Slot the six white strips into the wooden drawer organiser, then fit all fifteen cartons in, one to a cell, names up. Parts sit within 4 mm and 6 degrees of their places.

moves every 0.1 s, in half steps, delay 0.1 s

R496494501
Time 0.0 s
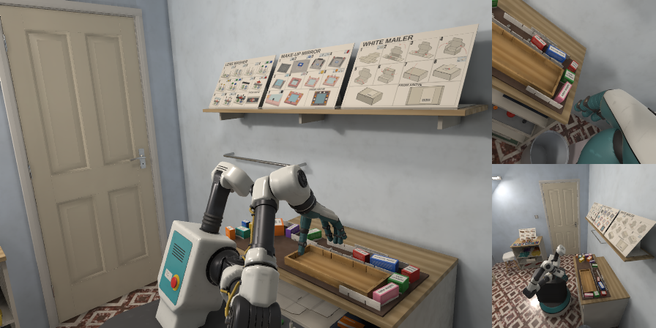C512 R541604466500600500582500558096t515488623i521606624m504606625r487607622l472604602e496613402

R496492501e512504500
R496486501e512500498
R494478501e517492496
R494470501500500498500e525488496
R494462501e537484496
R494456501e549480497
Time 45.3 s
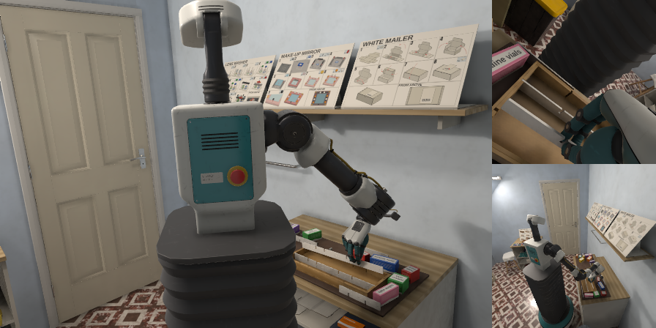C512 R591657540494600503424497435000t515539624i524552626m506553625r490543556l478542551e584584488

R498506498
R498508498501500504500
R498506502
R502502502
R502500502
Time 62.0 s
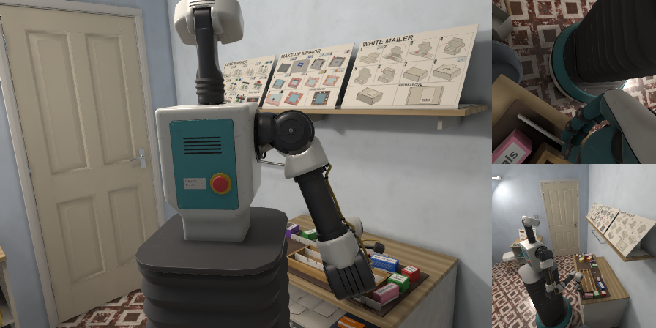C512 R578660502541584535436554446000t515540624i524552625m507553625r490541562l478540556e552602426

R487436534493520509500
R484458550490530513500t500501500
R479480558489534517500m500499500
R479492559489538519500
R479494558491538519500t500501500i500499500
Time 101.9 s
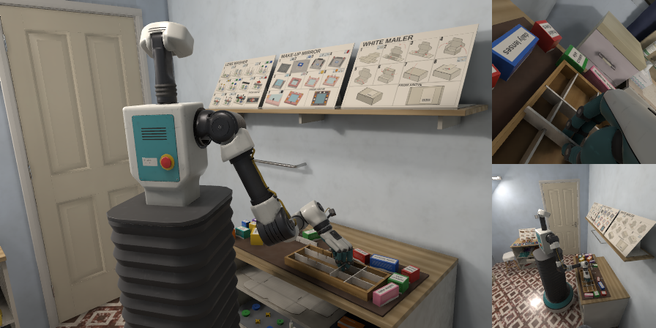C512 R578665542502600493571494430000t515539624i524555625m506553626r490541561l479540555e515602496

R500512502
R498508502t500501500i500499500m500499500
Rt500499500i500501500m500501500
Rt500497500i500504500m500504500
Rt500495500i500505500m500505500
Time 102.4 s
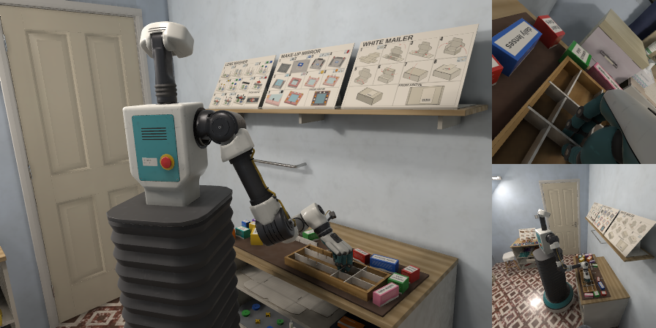C512 R578667542502600493571494430003t515537624i524556625m506555626r490541561l479540555e515602497

Rt500496500m500505500
Rt500498500m500504500r500500502l500500502
Rr500499503l500499502
Rl500499503
Rr499500502
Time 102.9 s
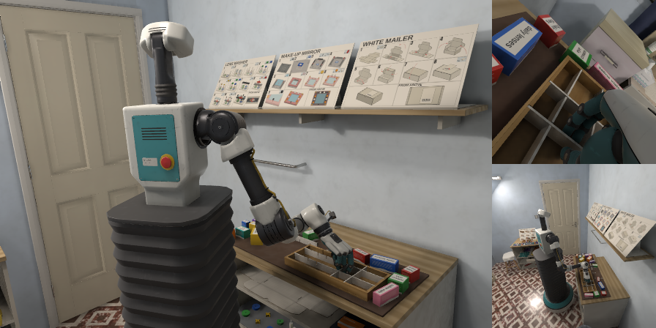C512 R578667542502600493571494430011t515534624i524560625m506561626r490541565l479539559e515602497

Rr499500502l500500502
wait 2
R498468502
R495442507500496500500
R487434530502484500500
R475452557502470500500
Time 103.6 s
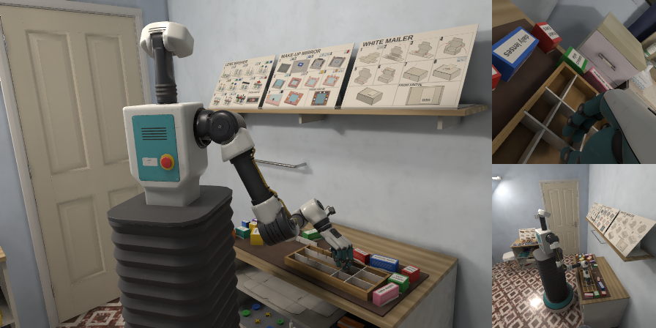C512 R577658545502600494575495434011t515534624i524560625m506561626r490541566l478539560e516601495

R466472578502460500500
R463486585500456500500
R463496585500456500500
R465498586502456500500
R465498584502456500500
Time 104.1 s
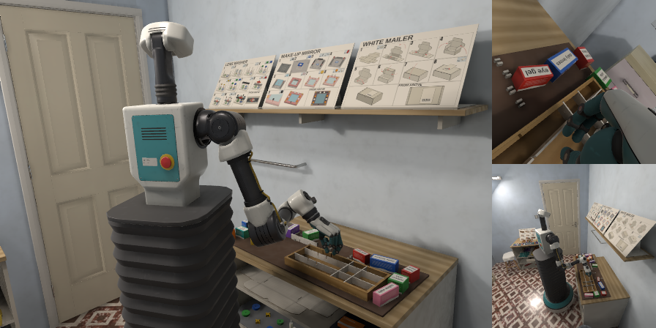C512 R570656563503600496592495461011t515534624i524560625m506561626r490541566l478539560e506606503

R465498584502456502500
R465498584502456502500
R465498584502456502500
R465498582502456500500
R463498581502456500500
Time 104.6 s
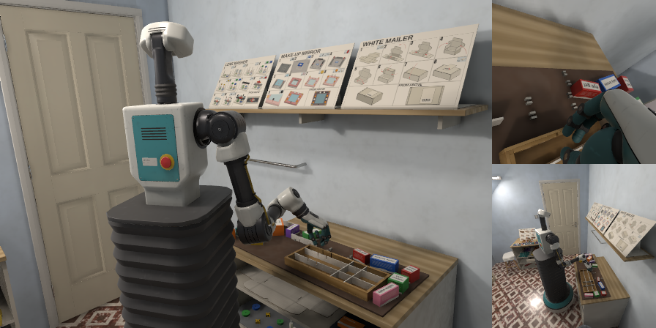C512 R561656584503600498600497499011t515534624i524560625m506561626r490541566l478539560e498609513

R463496583502456500500
R465496584502456502500
R465498584502456502500
R465498584502456502500
R463498583502456502500
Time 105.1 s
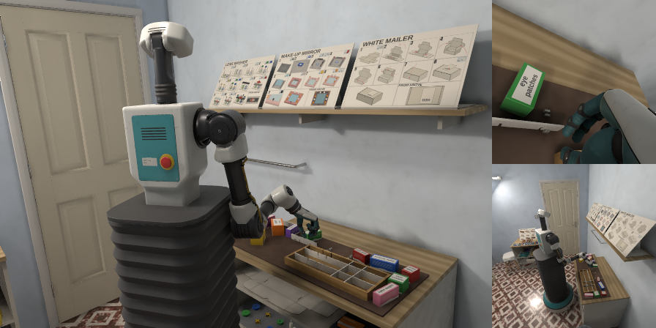C512 R553656604502600499594499535011t515534624i524560625m506561626r490541566l478539560e493609523

R465496584502456502500
R466498580502458502500
R468502576500460502500
R472510563500468502500
R479514547500474500500
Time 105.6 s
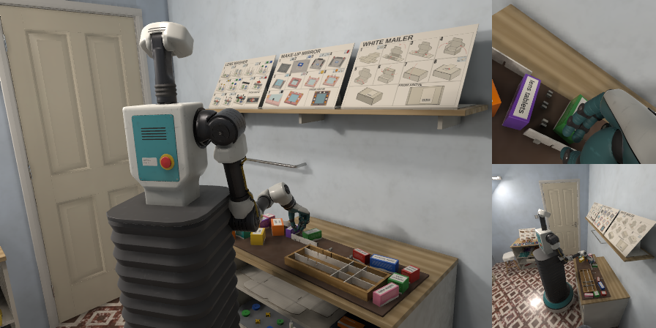C512 R547657621500600499580500560011t515534624i524560625m506561626r490541566l478539560e491607534

R488512526502486500500
hold
hold
R498496498
hold
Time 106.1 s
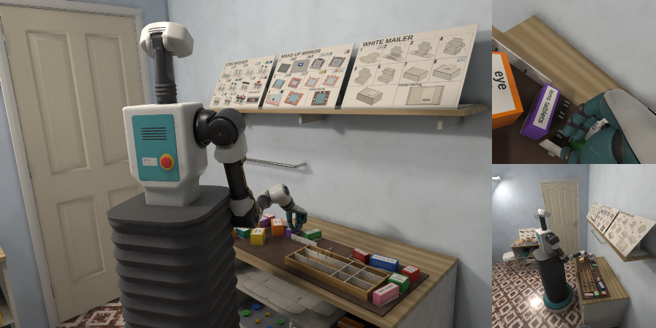C512 R546659624500600500576500565011t515534624i524560625m506561626r490541566l478539560e491606536

hold
hold
R498498498
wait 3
R496508497
R496522497500498500500
R496530497
R498526500
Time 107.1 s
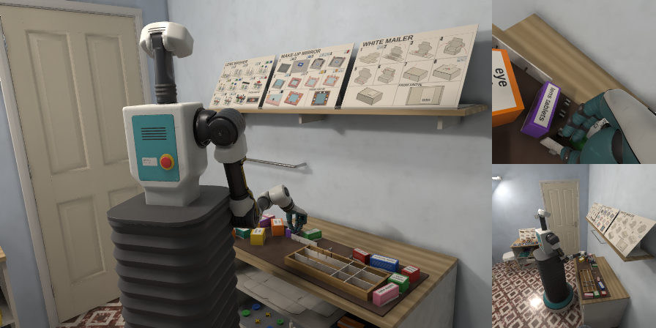C512 R545662624500600500575500566011t515534624i524560625m506561626r490541566l478539560e491606536

R500524500
R500522500
R498514500
hold
hold
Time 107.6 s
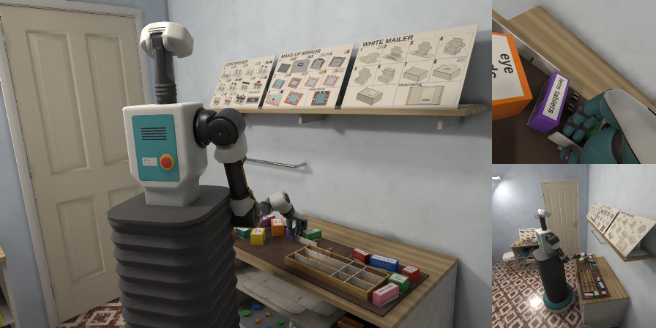C512 R545667624500600500575500566011t515534624i524560625m506561626r490541566l478539560e491606537

Rt500504500i500495500m500494500
hold
Rt500504500i500495500m500494500
Rt500504500i500494500m500494499
Rt500504500
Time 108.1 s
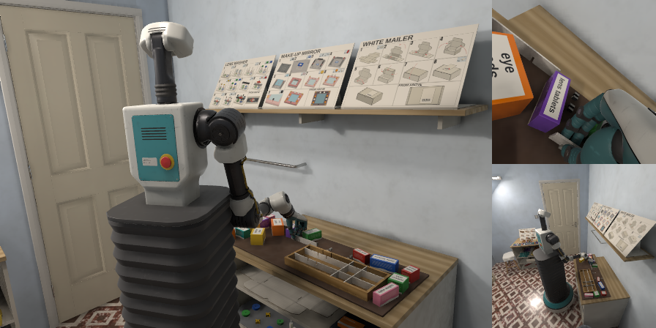C512 R545667624500600500575500566001t515538624i524554626m507554626r490541566l478539560e491606537

Rt500501499i499499499m500498499
Rt501505498i499499498m499498498r500500498l501500498
Rr500500497
Rt501507498i499497499m500496499l501500497
Rt501506499r500500497
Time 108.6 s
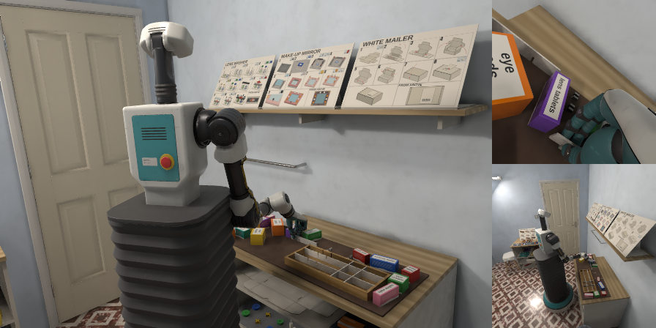C512 R545667624500600500575500566000t515539624i524554625m506554625r490540563l479539557e491606537

R498482500r500500497l500500498
R498456500
R499436496500498500500m499496498r500501498l500501498
R498428486500492498500
R499442469502482498500
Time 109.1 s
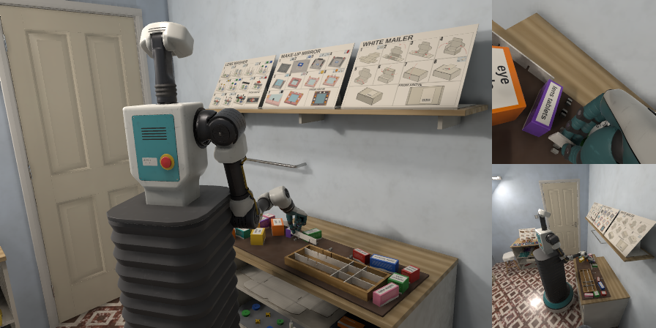C512 R545658623500600500574499567000t515539625i523553625m506553626r490541560l478540554e491607535

R499464455503470496500
R499484443505462495500
R499492439507458495500
R499496439507458495500
R499496441507458497500
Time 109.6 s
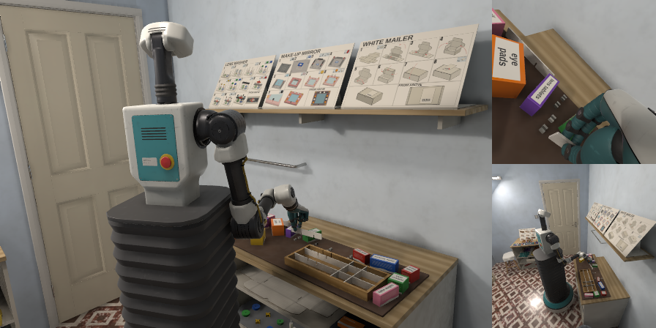C512 R546654609504600506549493587000t515539625i523553625m506553626r490541560l478540554e496609516

R499498441507458497500
R499498441509458497500
R499498441509460497500
R499498441508460499500
R501498441508458499500
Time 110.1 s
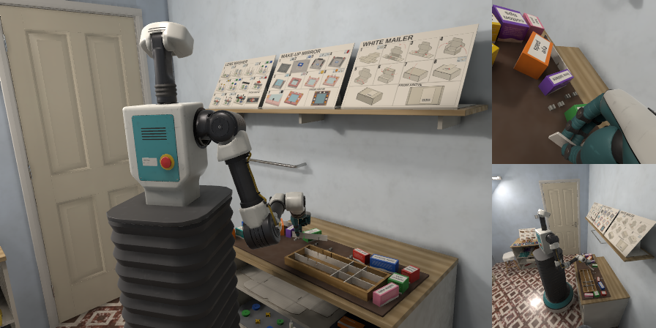C512 R546654597503599513521487597000t515539625i523553625m506553626r490541560l478540554e508605495

R501498439508458501500t500506498
R501498439508458501500
R499498441508458501500
R501498443508458501500
R501498443508460503500
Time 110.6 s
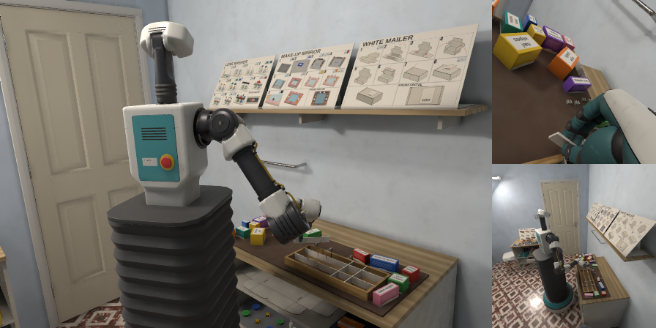C512 R546654583498598520487480597000t515539624i523553625m506553626r490541560l478540554e526589478

R502498444506460503500
R502500444506462503500
R502500446506462503500
R502498444505460505500
R502498446505460505500
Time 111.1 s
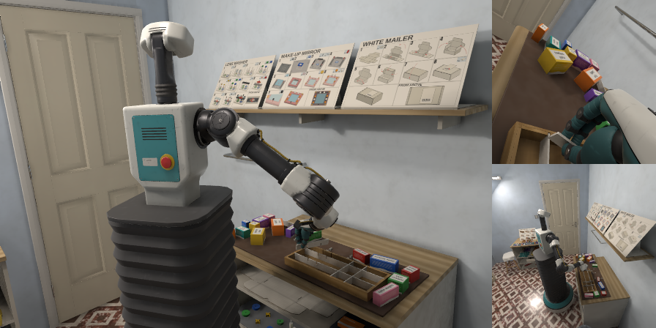C512 R546654568489597523455475586000t515539624i523553625m506553626r490541560l478540554e544569475

R502502448507462505500
R501508454507464505500
R501518464505470505500
R500522474501480504500
R500516488500490502500
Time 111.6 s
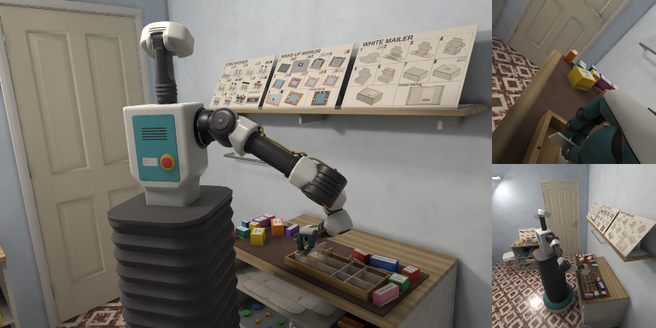C512 R546657559481595524438469572000t515539624i523553625m506553626r490541560l478540554e546568477

R499506496
hold
hold
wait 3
R497498504
hold
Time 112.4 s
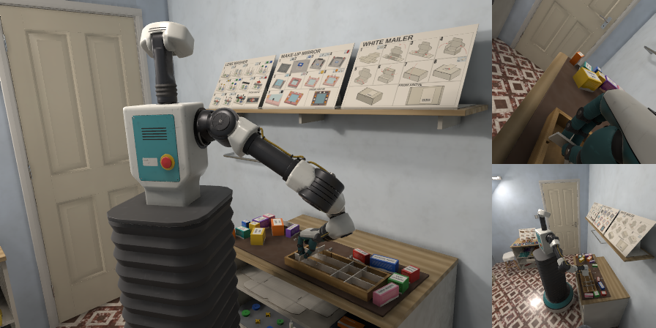C512 R546658559480595523437469572000t515539624i523553625m506553626r490541560l478540554e545570477

hold
Rt499506498i500498500
hold
hold
R500498500504498499500
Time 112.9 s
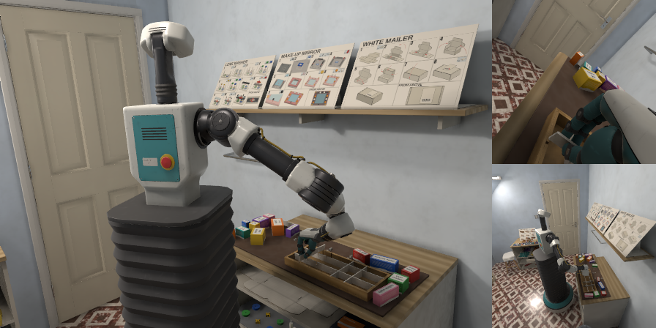C512 R546658559480595523437469571000t514539624i524554626m506553626r490541560l478540554e545570477

R500502500509494497500
R500504500
R500504502
R500504500
R500502498
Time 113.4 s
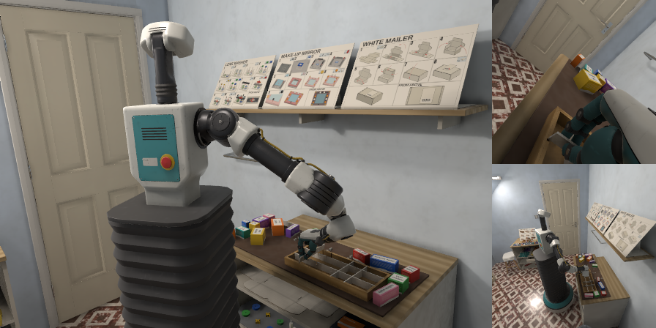C512 R546659559480594526435467569000t514539624i524554626m506553626r490541560l478540554e544571478

R502500498498500498500
R502500500495500493500
R497500504488500488500
R491500507480500483500
R489500508477500480500
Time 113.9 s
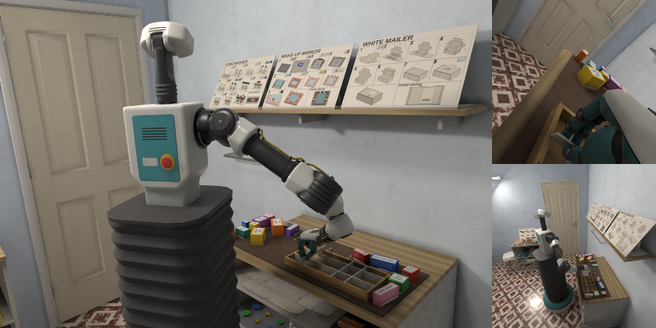C512 R547660558486597520433476570000t514539624i524554626m506553626r490541560l478540554e544571477

R490502513477500478500
R492502511479500481500
R492502511483500481500
R495502505488500488500
hold
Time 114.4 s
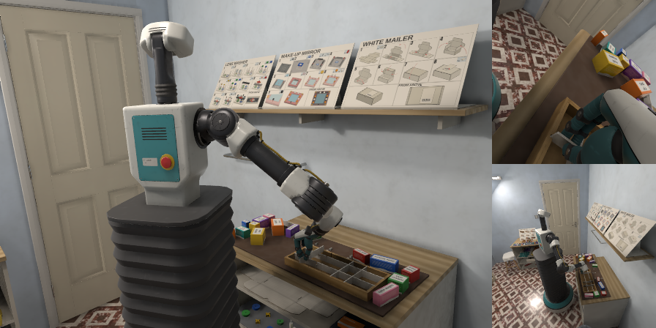C512 R545661560500600504431497572000t514539624i524554626m506553626r490541560l478540554e540576476

R498498502498500498500
hold
hold
hold
R498504502
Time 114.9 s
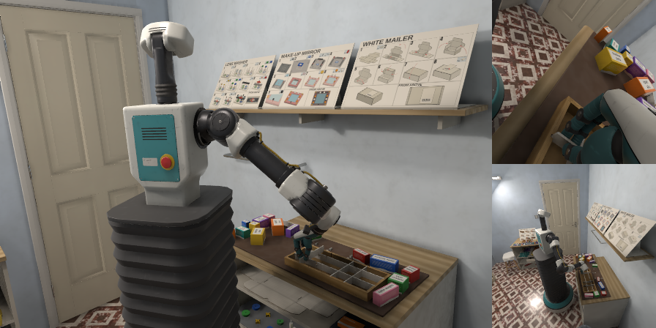C512 R545662560501600503431498572000t514539624i524554626m506553626r490541560l478540554e539577476

R498510502500500502500
R500514502
R500512502500500502500t501505498i499497498
R498512502500500502500
R498512502t501504499i500498499m500497499
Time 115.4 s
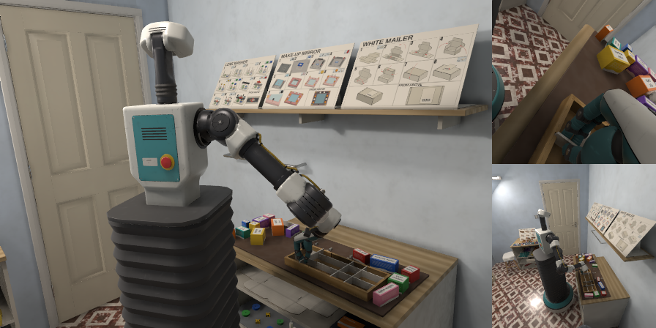C512 R545665560499600503431497572000t515539624i524553625m506553626r490541560l478540554e537580478

R498508502t500502500i500499501m500499500
Rt500499500i500501501m500501500
Rt500497500i500503500m500504500
Rt500495500i501509501m500506500
Rt500494500i500508500m500507500r500500502l500500502
